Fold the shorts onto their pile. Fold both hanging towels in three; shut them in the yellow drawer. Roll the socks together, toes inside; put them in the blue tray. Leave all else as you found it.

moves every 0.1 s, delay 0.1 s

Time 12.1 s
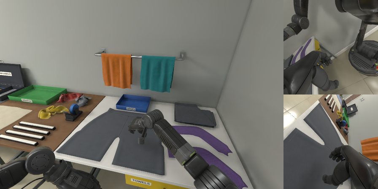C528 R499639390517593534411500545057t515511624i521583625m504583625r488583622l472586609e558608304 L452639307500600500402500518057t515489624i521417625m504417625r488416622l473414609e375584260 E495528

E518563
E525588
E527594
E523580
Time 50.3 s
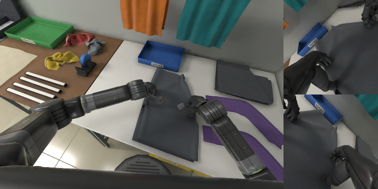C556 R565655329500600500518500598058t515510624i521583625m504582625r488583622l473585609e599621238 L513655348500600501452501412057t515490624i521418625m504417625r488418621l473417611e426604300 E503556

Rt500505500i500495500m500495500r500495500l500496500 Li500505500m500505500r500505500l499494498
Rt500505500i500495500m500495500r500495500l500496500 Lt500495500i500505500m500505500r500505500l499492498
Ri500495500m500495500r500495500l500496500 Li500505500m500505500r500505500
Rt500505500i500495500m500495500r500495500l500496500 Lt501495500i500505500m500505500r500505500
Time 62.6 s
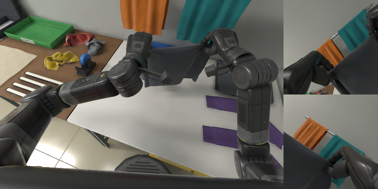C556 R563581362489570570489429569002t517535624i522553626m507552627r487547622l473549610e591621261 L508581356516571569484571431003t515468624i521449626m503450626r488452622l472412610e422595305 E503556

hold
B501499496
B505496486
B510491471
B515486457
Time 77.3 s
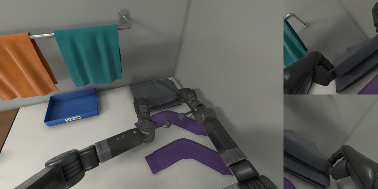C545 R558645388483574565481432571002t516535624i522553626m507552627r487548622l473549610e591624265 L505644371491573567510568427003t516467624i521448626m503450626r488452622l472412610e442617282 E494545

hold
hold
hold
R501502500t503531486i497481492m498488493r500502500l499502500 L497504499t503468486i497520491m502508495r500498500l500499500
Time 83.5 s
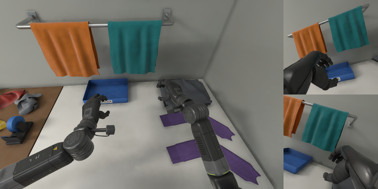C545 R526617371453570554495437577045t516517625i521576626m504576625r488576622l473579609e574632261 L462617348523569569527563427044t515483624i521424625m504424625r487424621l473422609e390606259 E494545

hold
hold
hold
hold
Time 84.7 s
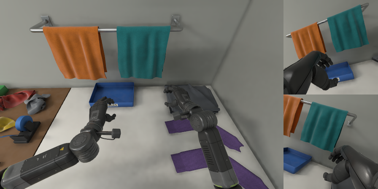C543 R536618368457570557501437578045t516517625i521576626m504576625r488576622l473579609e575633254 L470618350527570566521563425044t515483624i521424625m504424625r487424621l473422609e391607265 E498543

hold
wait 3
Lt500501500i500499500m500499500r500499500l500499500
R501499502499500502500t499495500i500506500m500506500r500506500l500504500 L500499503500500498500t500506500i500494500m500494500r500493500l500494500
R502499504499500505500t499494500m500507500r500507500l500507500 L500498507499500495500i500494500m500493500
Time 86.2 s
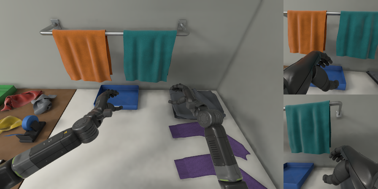C542 R542616378435555553527452583057t515511625i521583626m504583625r488583622l472585609e577630260 L473615368557557559538546419057t515489624i521417625m504417625r487417621l472415609e393607271 E500542

R506497518495502519500 L498495527496502481500
R505497517495502518500 L498495526497502481500
R505497518494501519500e502494515 L498495527497501481500
R505497517495501518500e506492514 L499495527497501482500
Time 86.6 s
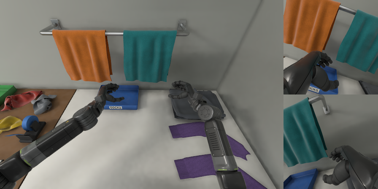C542 R544615386423539551540468586057t515511625i521583626m504583625r488583622l472585609e575629266 L473613379573541554546529416057t515489624i521417625m504417625r487417621l472415609e397608275 E500542

R507497517495502518500e501493514 L499495527497501482500
R506497517495502518500e495494514 L499495526497502482500
R504498515495502517500e498494513 L500497523497502483500
R503497513496501515500e504493511 L499495520498501485500
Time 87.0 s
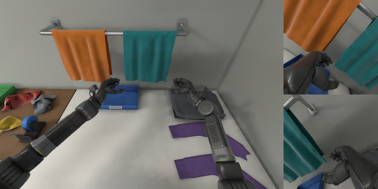C542 R546613394416521550548488587057t515511625i521583626m504583625r488583622l472585609e575625272 L473611391583522551549511414057t515489624i521417625m504417625r487417621l472415609e403609280 E500542

R503498509497501510500e504494508 L499497514498500489500
R502498505498501506500 L500497508499500494500
hold
L500499500
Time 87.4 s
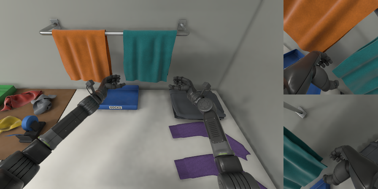C542 R547612398414509550550500586057t515511625i521583626m504583625r488583622l472585609e576623276 L473609398587509549549500413057t515489624i521417625m504417625r487417621l472415609e408608284 E500542

hold
L500499499500500500500
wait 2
R501498498 L500499498
hold
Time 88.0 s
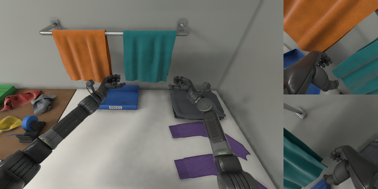C542 R547612398414509550551500586057t515511625i521583626m504583625r488583622l472585609e576623276 L473609398587509549549500413057t515489624i521417625m504417625r487417621l472415609e408608284 E500542

hold
R500498499
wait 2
R498499501 L501500501
R496499503 L504501505
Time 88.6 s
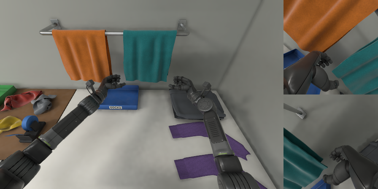C542 R547612398414509550551500586057t515511625i521583626m504583625r488583622l472585609e576623276 L473609398587509549549500413057t515489624i521417625m504417625r487417621l472415609e408608284 E500542

R492500507 L508502509
R488501510e497494510 L512502512
R485501510e500493511 L515502513
R485500509e498494510 L516502511
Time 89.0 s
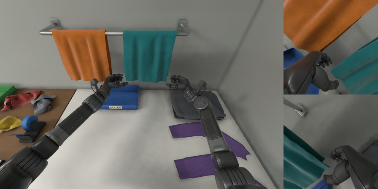C542 R543612402414509550551500586057t515511625i521583626m504583625r488583622l472585609e575622279 L477611403587509549549500413057t515489624i521417625m504417625r487417621l472415609e413608287 E500542

R483500507e496495509 L517501508
R482498505e498494508 L517500506
R486499503e500495506 L514499503
R492498501e500496504 L509499501
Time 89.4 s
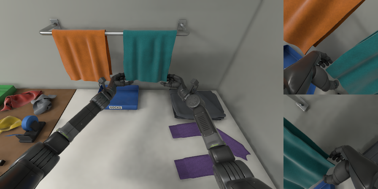C542 R535613405414509550551500586057t515511625i521583626m504583625r488583622l472585609e574619282 L484612406587509549549500413057t515489624i521417625m504417625r487417621l472415609e420609291 E500542

R496499500e500498502 L505499500
hold
hold
hold
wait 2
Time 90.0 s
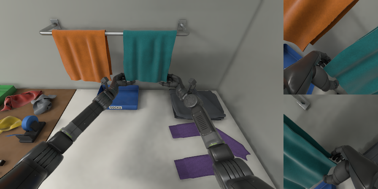C542 R534613406414509550551500586057t515511625i521583626m504583625r488583622l472585609e574619283 L486612407587509549549500413057t515489624i521417625m504417625r487417621l472415609e423609292 E500542

Rt500504500i500496500m500495500r500495500l500494500 Lt500493500i500505500m500505500r500505500l500506500
hold
Rt500504500i500495500m500495500r500495500l500494500 Li500505500m500505500r500505500l500506500
Rt500504500i500495500m500495500r500495500l500494500 Lt500496500i500505500m500505500r500505500l500506500
Rt500504500i500494500m500495500r500495500l500494500 Lt500497500i500505500m500505500r500505500l500506500
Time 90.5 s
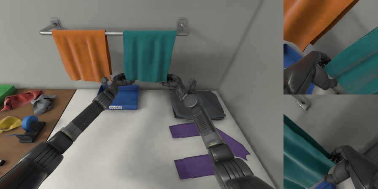C542 R534613406414509550551500586048t515515625i521578626m504578625r488578622l472579609e574619283 L486612407587509549549500413045t515483624i521422626m504422625r487422621l472422609e423609292 E500542

Rt500504500i500494500m500495500r500495500l500494500 Lt500497500i500505500m500505500r500505500l500505500
Rt500505500i500494500m500495500r500494500l500494500 Lt500496500i500505500m500505500r500504500l500505500
Rt500505500i500493500m500495500r500494500l500494500 Lt500496500i500505500m500505500r500504500l500505500
Rt500506500i500493500m500495500r500494500l500495500 Lt500496500i500506500m500505500r500504500l500505500
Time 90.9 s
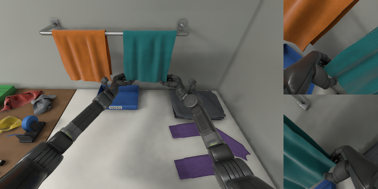C542 R534613406414509550551500586036t515520625i521570626m504571625r488571622l472571609e574619283 L486612407587509549549500413034t515479624i521429626m504429625r487428621l472429609e423609292 E500542

Rt500506500i500493500m500495500r500494500l500495500 Lt500496500i500506500m500505500r500504500l500505500
Rt500506500i500493500m500495500r500494500l500495500 Lt500496500i500506500m500505500r500504500l500505500
Rt500506500i500493500m500495500r500494500l500495500 Lt500496500i500506500m500505500r500504500l500505500
Rt500506500i500493500m500495500r500494500l500495500 Lt500495500i500506500m500505500r500504500l500505500
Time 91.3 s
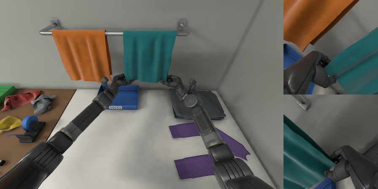C542 R534613406414509550551500586021t515527625i521561626m504565626r488563622l472564609e574619283 L486612407587509549549500413023t515474624i521436626m504435625r487433621l472435609e423609292 E500542

Rt500506500i500493500m500495500r500494500l500496500 Lt500495500i500506500m500505500r500504500l500505500
Rt500506500i500493500m500494500r500494500l500496500 Lt500495500i500506500m500505500r500504500l500505500
Rt500506500i500492499m500494500r500494500l500496500 Lt500495500i500506500m500505500r500504500l500505500
Rt500507500i500492498m500494500r500494500l500495500 Lt499495500i500506500m500505500r500504500l501505500
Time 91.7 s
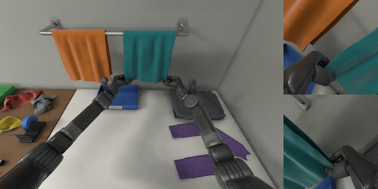C542 R534613406414509550551500586006t515534625i521553626m504558626r488556622l472559609e574619283 L486612407587509549549500413010t516468624i521444626m504442625r487438621l472442609e423609292 E500542

Rt500507499m500494499r500494499l501495500 Lt499495500i500507499m500505500r500504500l501505500
Rt500509499m500494499r500494499l501495500 Lt500495500i500507498m500505500r500504500l500505500
Rt500505499i499497499m500495500l500495500 Lt500494500m500505500r500504500l500505500
Rm500495500r500498500l500496500 Lt500492499m500506499r500504500l500504500
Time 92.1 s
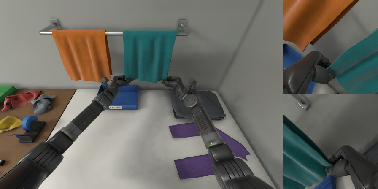C542 R534613406414509550551500586000t515537626i522552626m504551625r488548621l473552609e574619283 L486612407587509549549500413002t515465625i522448626m504448626r487443621l472448609e423609292 E500542

Rt501512497i499493498m500499499 Lt501491497m500502499r500506500
Rt503526490i498486494m500496496 Lt502477491i498514495m500505497r500508500
Rt505538482i498480491m501492495 Lt504465483i497521491m501509495
Rt505539479i498477489m501490494 Lt505462481i497523489m501510495
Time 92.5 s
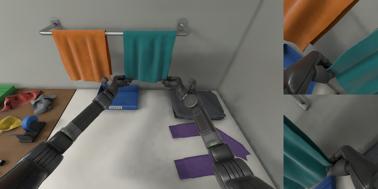C542 R534613406414509550551500586000t514539625i519552626m504551625r488547621l472549609e574619283 L486612407587509549549500413000t514463625i522448626m504450625r487451622l472451609e423609292 E500542

Rt506538480
hold
hold
hold
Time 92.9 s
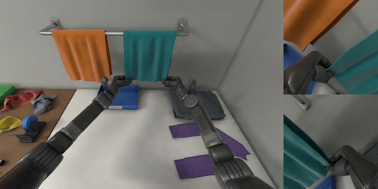C542 R534613406414509550551500586000t515540625i522552626m505550625r488547621l472549609e574618283 L486612407587509549549500413000t513461624i521448626m503451625r487453621l472451609e423609292 E500542

Rm500491495
hold
hold
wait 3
R499497494 L499497494499500500500
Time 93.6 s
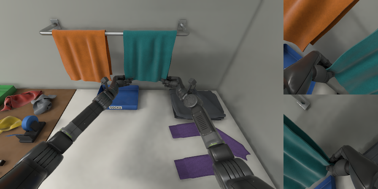C542 R534613406414509550551500586000t515540625i522552626m504550625r488547621l472549609e574618283 L486612407587509549549500413000t513461624i521448626m503451625r487453621l472451609e423609292 E500542

R499494488498500500500 L499495488498500500500
R500489479496500500500e497512485 L499491478496500500500
R501484471495500500500e503513481 L498487469495500500500
R501481465494500500500e508511479 L498482463494500500500
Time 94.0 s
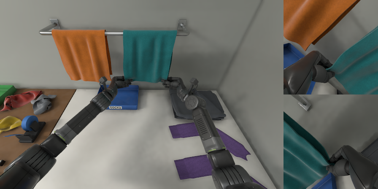C542 R534610399414511550551504586000t515540625i522552626m504550625r488547621l472549609e573622279 L485609400586511549550496413000t513461624i521448626m503451625r487453621l472451609e418609289 E500542

R501477462492500500500e510508480 L498478460492500500500
R500474462492499500500e507506485 L498476461492500500500e469484492
R500473465492499500500e504505489 L498475464492501500500
R500472468493500501500e503503494 L499473468493501499500
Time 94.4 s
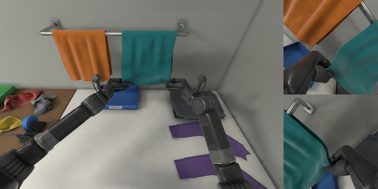C542 R534601384414516549551513585000t515541625i522552626m504550625r488547621l472549609e576626271 L484601385586517548550487415000t513460624i521448626m503451625r487453621l472451609e405606284 E500542

R500470470494500501500 L498470469494501499500
R499468471495499502500 L498468470495500498500
R499465472496499502500 L498466472496500498500
R499463473496500502500 L498463474496500498500
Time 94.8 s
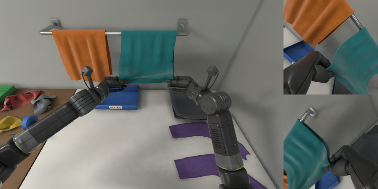C542 R534588371414519548551522583000t515541625i522552626m504550625r488547621l472549609e577627269 L483589371586519547550478416000t513460624i521448626m503451625r487453621l472451609e397600282 E500542

R498461475496500502500 L498461476496500498500
R498459477497500502500 L498459477497500498500e491480507
R498458479497500502500 L497459479497499498500e492477509
R498461482497499502500 L497460482497499498500
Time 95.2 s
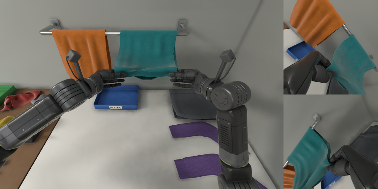C542 R534572361414519548552528581000t515541625i522552626m504550625r488547621l472549609e576623275 L482572361587519546550472418000t513460624i521448626m503451625r487453621l472451609e393593284 E500542

R498465485497499501500 L498465486497500499500
R499474490498500501500 L499474490498500499500
R499483494 L500483494499500499500
R500492497499499500500 L500492497
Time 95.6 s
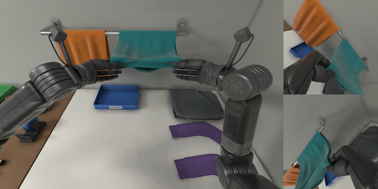C542 R533560356414518548551532580000t515541625i522552626m504550625r488547621l472549609e576616286 L481560356587519546550468419000t513460624i521448626m503451625r487453621l472451609e392585288 E500542

L500496498
hold
hold
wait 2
R501500499499500500500 L500501499498500500500
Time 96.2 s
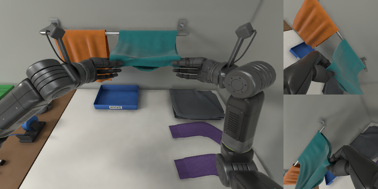C542 R533558356414519547550532580000t515541625i522552626m504550625r488547621l472549609e576615288 L481558356587519546550468419000t513460624i521448626m503451625r487453621l472451609e392584289 E500542

R501503499496500500500 L500503500496500500500
R501507500493500500500 L501507501493500500500
R501511501490500500500 L501511501490500500500
R501514501487500500500 L501514501487500500500
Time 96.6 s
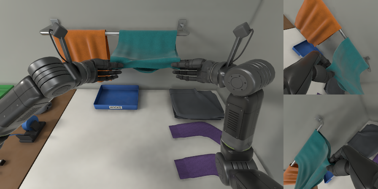C542 R533561356414522545550538577000t515541625i522552626m504550625r488547621l472549609e576614288 L482561357587522544550461422000t513460624i521448626m503451625r487453621l472451609e392584290 E500542

R501517502485500500500 L502517502486500501500
R502518502485500500500e509492504 L502518502485500501500
R502517502485500500500e517490504 L502518502485500500500
R502517502485500500500e519489504 L502517502484500500500
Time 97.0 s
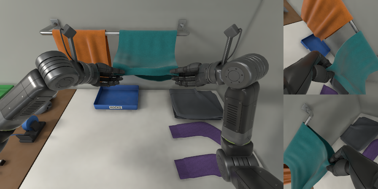C542 R533569357414531539550554567000t515541625i522552626m504550625r488547621l472549609e577612290 L482569358587531539550446432000t513460624i522449626m503451625r487453621l472451609e395583292 E500542

R502517502485500500500e517489504 L502517502484500500500
R501516502486500500500e516488503 L501515502486500500500
R501514502488500500500e515489503 L501514501489500500500
R501509501491500500500e512491502 L500509501492500500500
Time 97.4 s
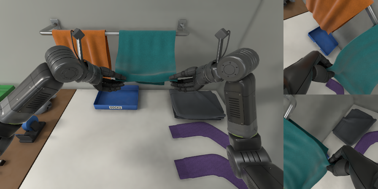C542 R533577358414539532550567554000t515541625i522552626m504550625r488547621l472549609e584607292 L483577359587539531550432446000t513460624i522449626m503451625r487453621l472451609e397583294 E500542

R501505500495500500500e509494501 L500505500495500501500
R501501499498500500500
L501500499499500500500
hold
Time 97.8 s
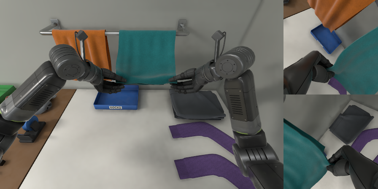C542 R534580359413541529550571549000t515541625i522552626m504550625r488547621l472549609e588605292 L483580359587541528550429450000t513460624i522449626m503451625r487453621l472451609e398583295 E500542

hold
R500499499
R500497498 L499497498501500500500
R500494497501500500500e505496501 L499494497502500500500
